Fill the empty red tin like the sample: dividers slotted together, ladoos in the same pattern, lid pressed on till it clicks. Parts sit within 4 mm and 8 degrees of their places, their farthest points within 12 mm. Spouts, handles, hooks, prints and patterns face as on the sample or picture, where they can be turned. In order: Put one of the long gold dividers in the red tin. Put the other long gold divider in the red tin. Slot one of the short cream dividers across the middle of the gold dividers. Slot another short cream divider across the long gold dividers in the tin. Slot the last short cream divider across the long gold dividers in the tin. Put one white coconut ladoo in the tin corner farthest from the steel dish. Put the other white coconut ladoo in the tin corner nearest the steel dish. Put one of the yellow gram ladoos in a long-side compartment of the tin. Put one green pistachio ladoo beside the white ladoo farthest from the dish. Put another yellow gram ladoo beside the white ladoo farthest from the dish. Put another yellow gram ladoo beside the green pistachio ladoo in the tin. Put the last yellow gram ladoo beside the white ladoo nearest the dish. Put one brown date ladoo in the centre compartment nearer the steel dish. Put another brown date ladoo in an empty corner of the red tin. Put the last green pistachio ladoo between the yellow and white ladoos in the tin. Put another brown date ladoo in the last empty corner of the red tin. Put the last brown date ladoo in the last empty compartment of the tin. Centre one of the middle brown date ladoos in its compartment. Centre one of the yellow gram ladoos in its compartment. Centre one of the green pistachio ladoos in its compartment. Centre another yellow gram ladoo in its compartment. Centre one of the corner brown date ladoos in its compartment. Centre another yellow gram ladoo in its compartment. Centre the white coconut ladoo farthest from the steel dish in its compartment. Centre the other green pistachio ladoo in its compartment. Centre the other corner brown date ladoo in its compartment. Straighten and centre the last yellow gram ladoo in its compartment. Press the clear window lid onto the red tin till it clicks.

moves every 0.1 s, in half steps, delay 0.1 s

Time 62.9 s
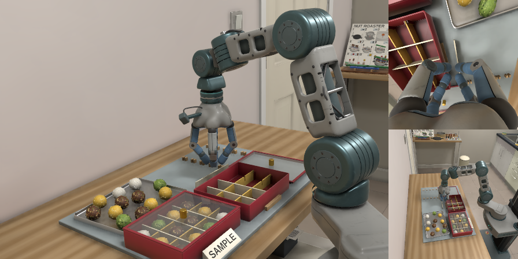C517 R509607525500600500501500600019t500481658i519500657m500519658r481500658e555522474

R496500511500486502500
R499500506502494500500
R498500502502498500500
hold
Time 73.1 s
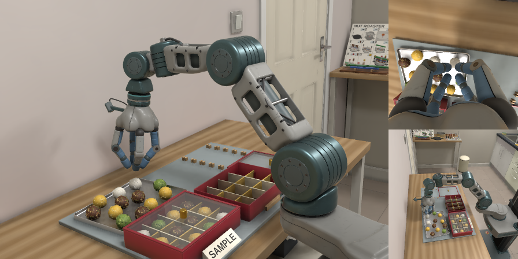C517 R456606519486599496595515528018t500481657i519500657m500519658r481500657e522535478

hold
R500498500
hold
hold
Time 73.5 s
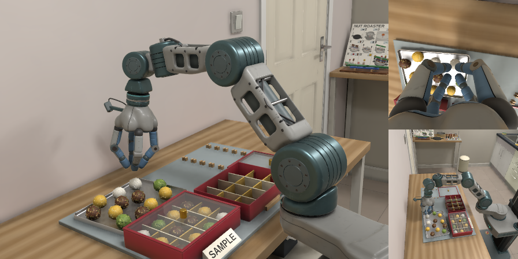C517 R456606519485599496595515528018t500481657i519500657m500519658r481500657e521535478

R500520500t500494500i506500500m500506500r494500500
R500538500t500491500i509500500m500509500r491500500e504506507
R500544500t500492500e504506507
R502542502e501506504
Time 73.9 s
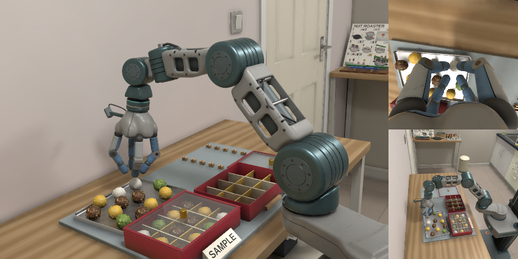C517 R455611519486599496595515528031t500475657i525500657m500525658r475500657e521535479

R500540500e497506503
R500536500e497506503
R500520500e498502500
hold
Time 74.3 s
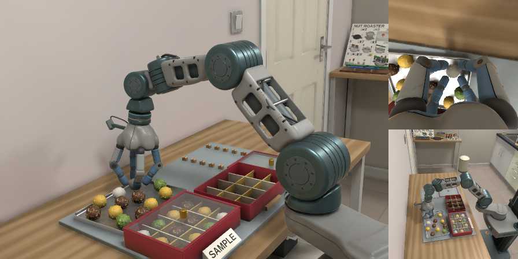C517 R456619519486599496595515528036t500472657i528500657m500528658r472500657e521537480

hold
hold
Rt500505500i495500500m500495500r505500500
hold
Rt500505500i495500500m500495500r505500500
